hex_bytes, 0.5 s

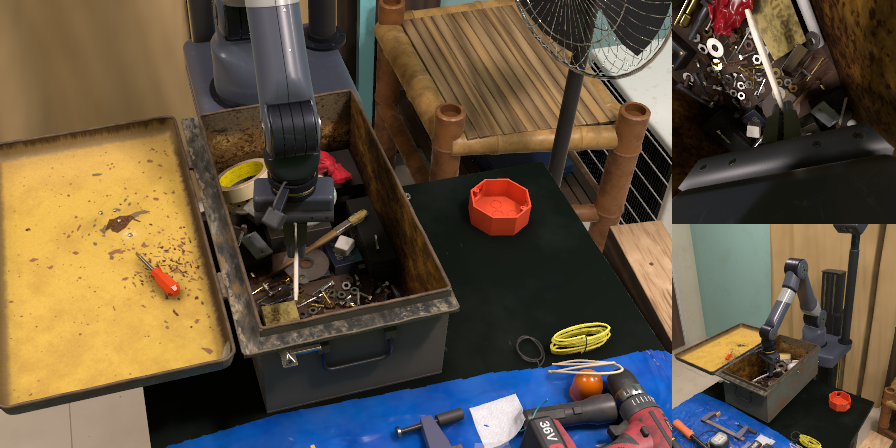R -59 988 976, 0 100 1, -100 0 -2, 4. Camera 1063, 0 69 72, 100 0 0

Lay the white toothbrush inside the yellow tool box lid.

7D38DF526805808722FFF
